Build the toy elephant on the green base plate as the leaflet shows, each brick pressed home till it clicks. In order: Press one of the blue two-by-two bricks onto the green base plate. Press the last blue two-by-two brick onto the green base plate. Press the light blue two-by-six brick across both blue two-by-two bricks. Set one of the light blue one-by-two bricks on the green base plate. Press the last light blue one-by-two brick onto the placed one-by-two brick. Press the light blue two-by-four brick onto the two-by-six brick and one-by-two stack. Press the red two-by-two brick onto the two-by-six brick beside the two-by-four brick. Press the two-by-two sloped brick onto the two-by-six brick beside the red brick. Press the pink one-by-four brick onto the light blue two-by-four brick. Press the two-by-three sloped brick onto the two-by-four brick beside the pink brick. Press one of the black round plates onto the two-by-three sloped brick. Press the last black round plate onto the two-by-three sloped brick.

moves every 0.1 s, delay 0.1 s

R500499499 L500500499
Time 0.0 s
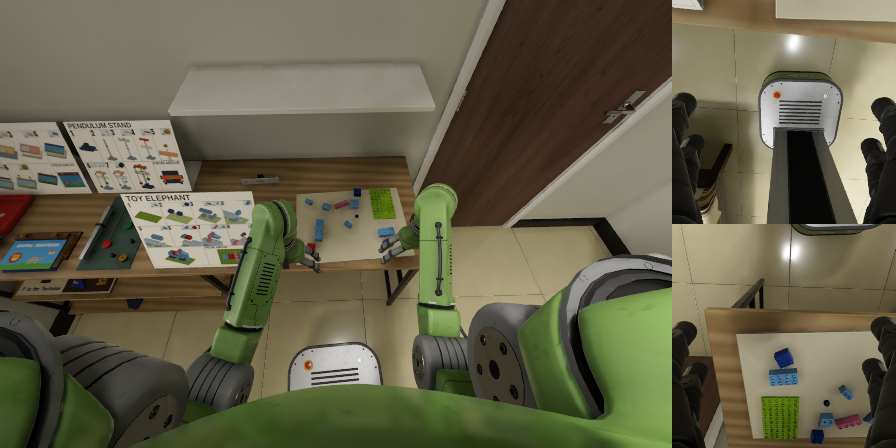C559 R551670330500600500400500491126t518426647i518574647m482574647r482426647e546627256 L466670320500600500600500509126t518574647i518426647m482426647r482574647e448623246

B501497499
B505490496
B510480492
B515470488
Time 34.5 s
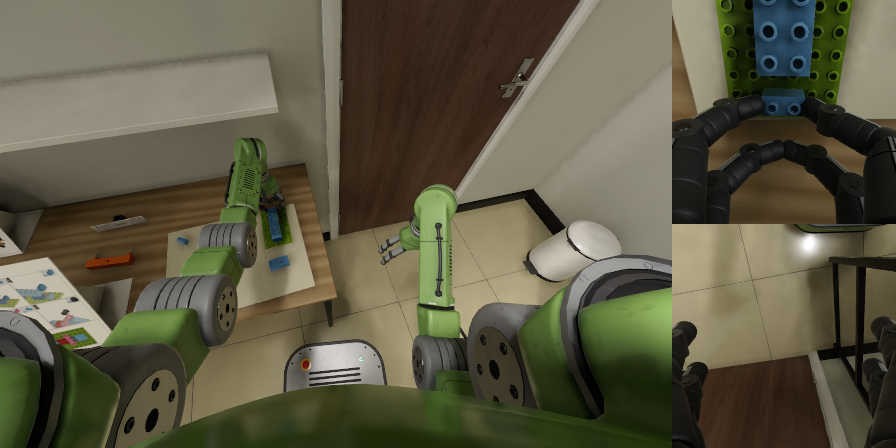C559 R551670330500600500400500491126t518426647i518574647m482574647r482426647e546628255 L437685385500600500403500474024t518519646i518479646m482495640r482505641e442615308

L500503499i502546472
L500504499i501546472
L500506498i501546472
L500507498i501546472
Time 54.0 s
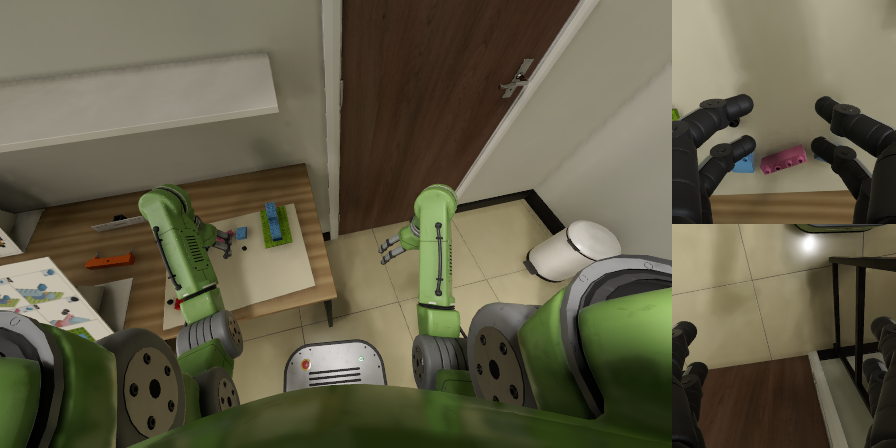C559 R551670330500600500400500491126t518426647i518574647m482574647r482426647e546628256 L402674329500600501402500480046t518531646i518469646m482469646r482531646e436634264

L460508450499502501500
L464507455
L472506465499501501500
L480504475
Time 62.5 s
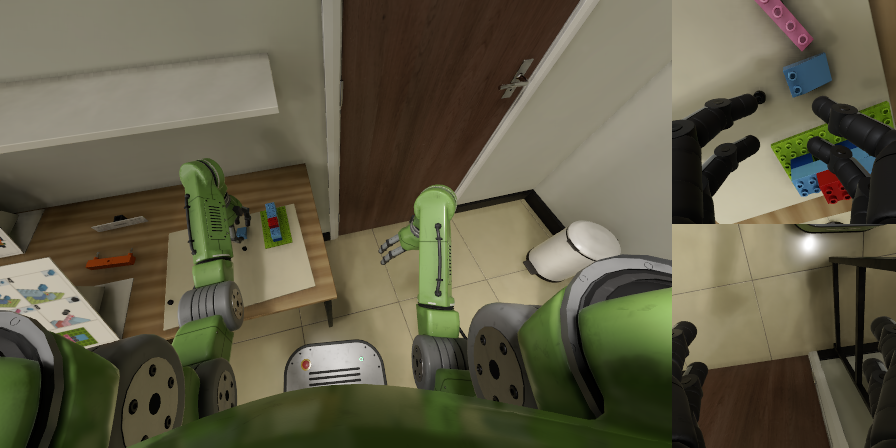C559 R551671330500600500400500491126t518426647i518574647m482574647r482426647e546628256 L415674351500600500500500600040t518528646i518472647m482472646r482528647e437625278

L469504491500452500500
L468505491500452501500
L467505491500453501500
L466505491500453500500
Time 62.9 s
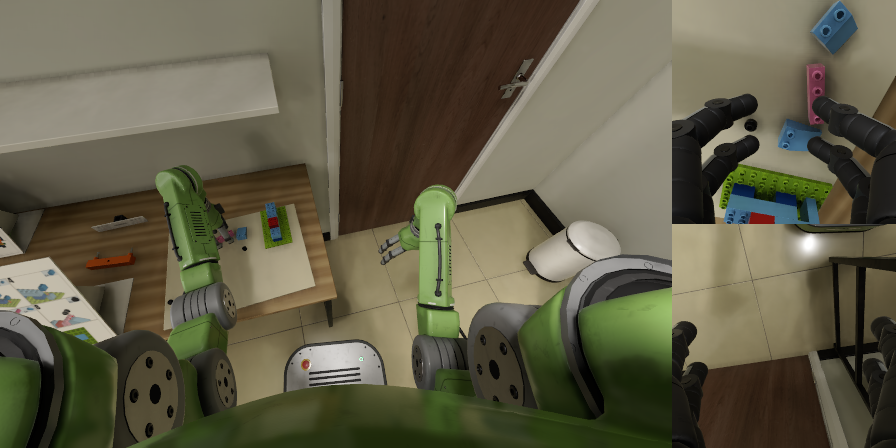C559 R551671330500600500400500491126t518426647i518574647m482574647r482426647e546628256 L401676347500600500435500576040t518528646i518472647m482472647r482528647e432628278

L464505490500454500500
L463505489500456501500
L468505491500466501500
L476503493500477500500
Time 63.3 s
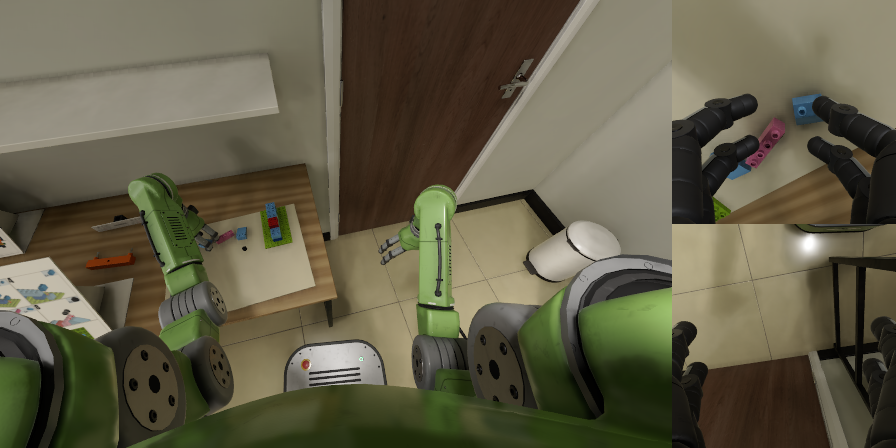C559 R551671330500600500400500491126t518426647i518574647m482574647r482426647e546628256 L386679343500600500403500524040t518529646i518472647m482472647r482528647e426628278

L488501496500488500500
hold
L500499499
hold
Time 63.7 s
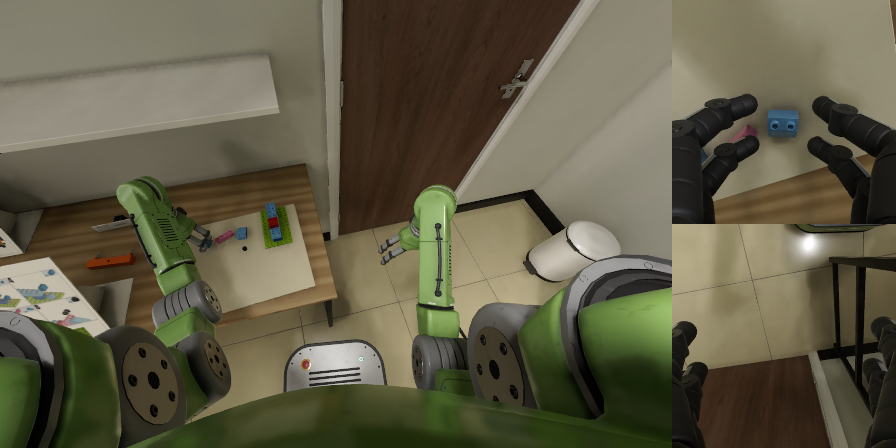C559 R551671330500600500400500491126t518426647i518574647m482574647r482426647e546628256 L383679343500600500401500514040t518529646i518472647m482472647r482528647e424628279

L501500501
L503503511
L504507522500501501500
L505513525
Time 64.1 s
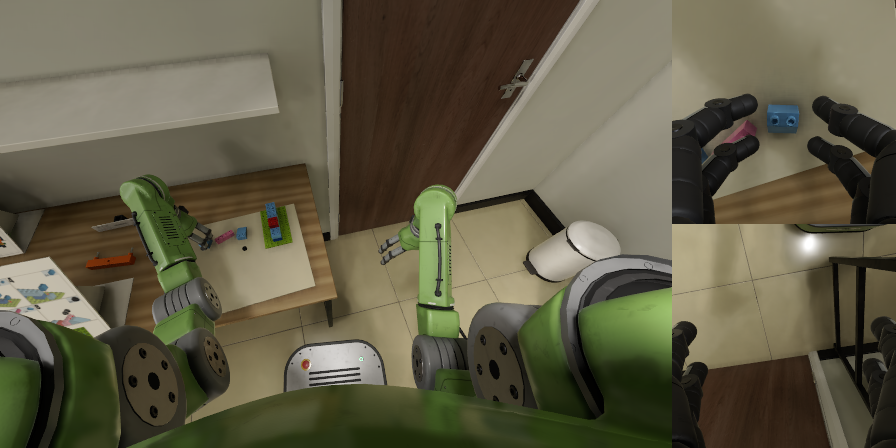C559 R551671330500600500400500491126t518426647i518574647m482574647r482426647e546628256 L383680346500600500401500514040t518529646i518472647m482472647r482528647e424628280

L504516521500501500500t500498500i500503500m500503500r500497500
L503517511t500492500i500508500m500508500r500492500
L501515503t500489500i500512500m500512500r500488500
L501510499t500489500i500511500m500511500r500489500
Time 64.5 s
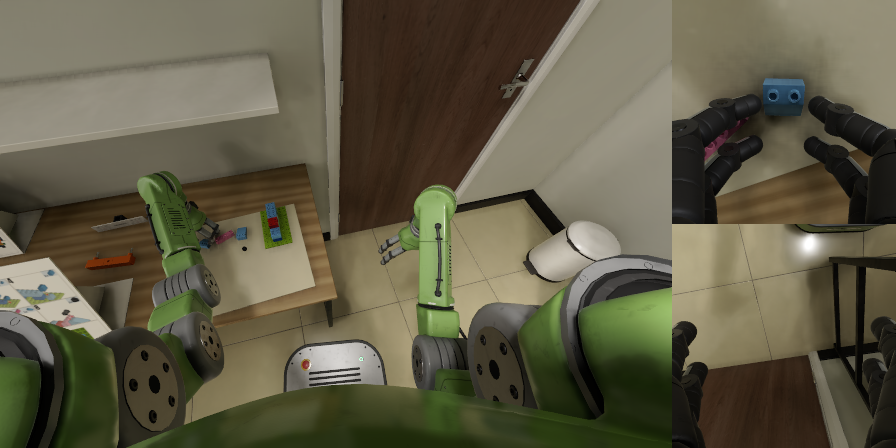C559 R551671330500600500400500491126t518426647i518574647m482574647r482426647e546628255 L384688353500600499401500515028t518522646i518478647m482479647r482521647e423626286

L501504498t500496498i500509497m500508497r500492497
L501503498t500484493i500528487m500522489r500478489
L501504498t500472485i500542475m500534478r500466478
Lt500469483i500543473m500530479r500470479
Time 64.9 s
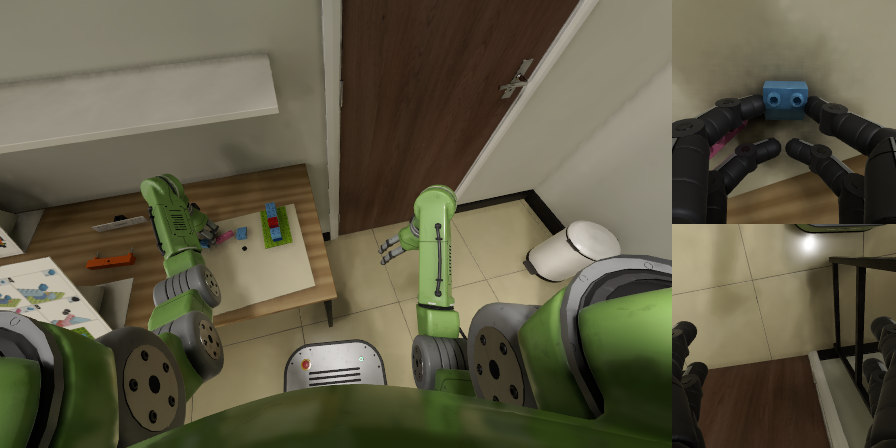C559 R551671330500600500400500491126t518426647i518574647m482574647r482426647e546628256 L384689354500600500401500515025t518521646i518480646m482495640r482505641e422626287

Lt500467483i500546472m500528482r500472482
hold
hold
L501491498
L504481498500503500500
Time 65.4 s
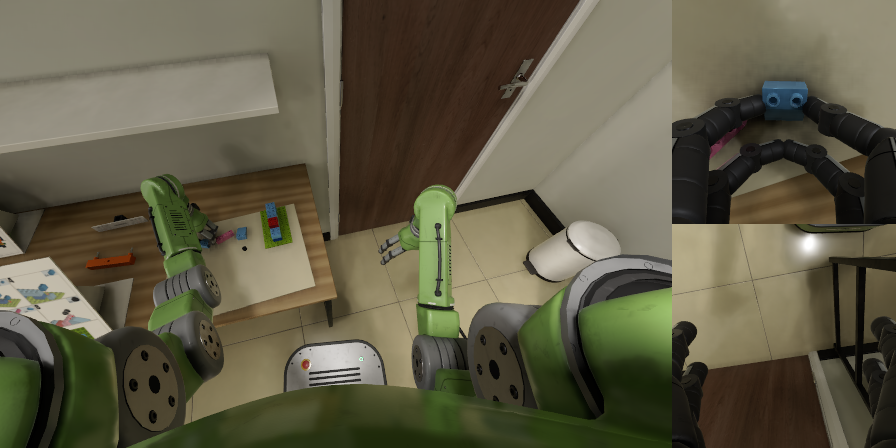C559 R551671330500600500400500491126t518426647i518574647m482574647r482426647e546628256 L384688353500600499401500515024t518520645i518480646m482495641r482505641e423626286

L513473498501517500500
L525472496500533500500
L532478495500543500500
L534487495499547500500
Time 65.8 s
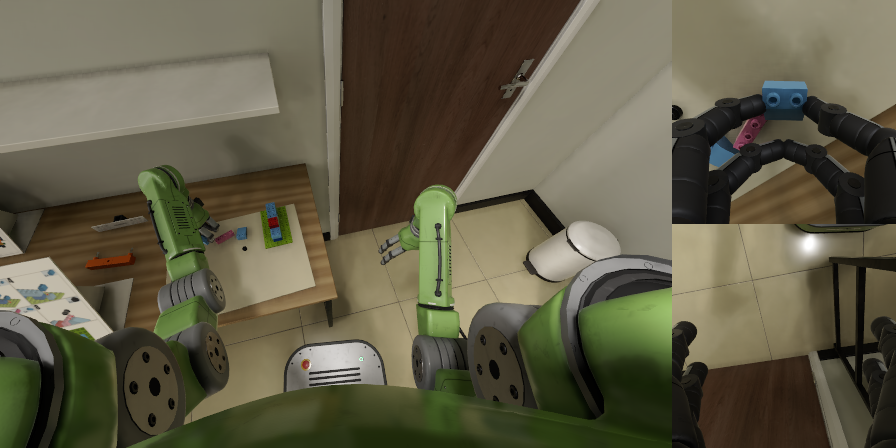C559 R551671330500600500400500491126t518426647i518574647m482574647r482426647e546628255 L391679352499600500411499546024t518520645i518480646m482495641r482505641e426626284

L533492496499548500500
L531493496499549500500
L529493496500549499500
L529493496500549499500
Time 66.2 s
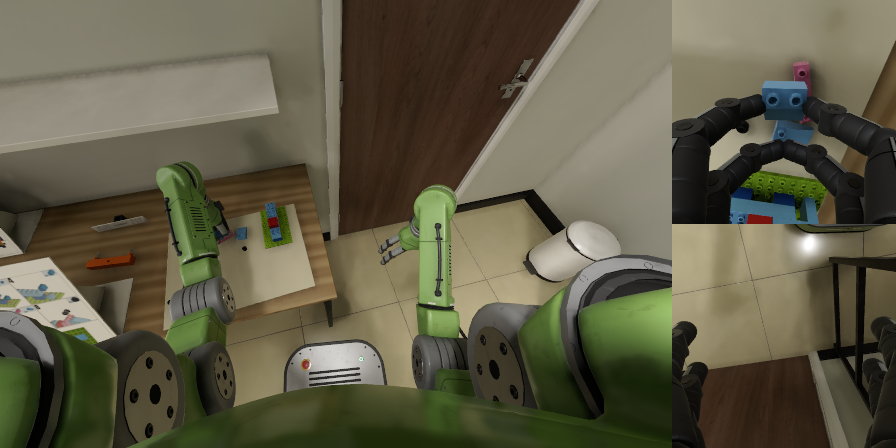C559 R551671330500600500400500491126t518426647i518574647m482574647r482426647e546628256 L405675351499600500463500593024t518520645i518480646m482495641r482505641e432626280

L529493496499548500500
L529493495499548500500
L529493496500549500500
L530492496500549499500
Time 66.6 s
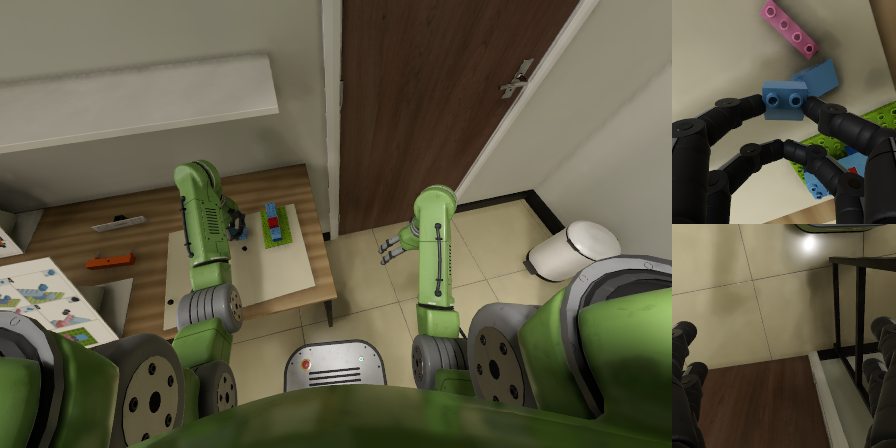C559 R551671330500600500400500491126t518426647i518574647m482574647r482426647e546628256 L419672349499600500541500591024t518520645i518480646m482495641r482505641e439624276

L532492495499548499500
L535492495499547500500
L540492498500543500500
L544495502500536499500
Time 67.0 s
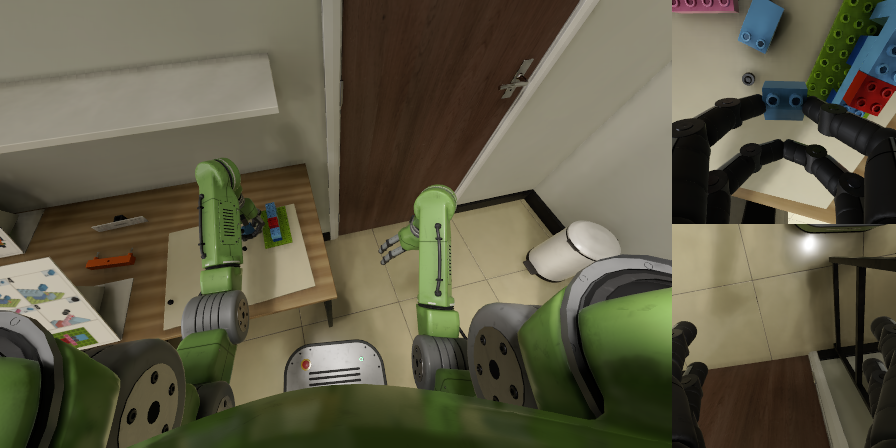C559 R551671330500600500400500491126t518426647i518574647m482574647r482426647e546628256 L431669348499600500586501551024t518520645i518480646m482495641r482505641e442622274

L540505505500521499500
L530514505
L516518503
L505516501
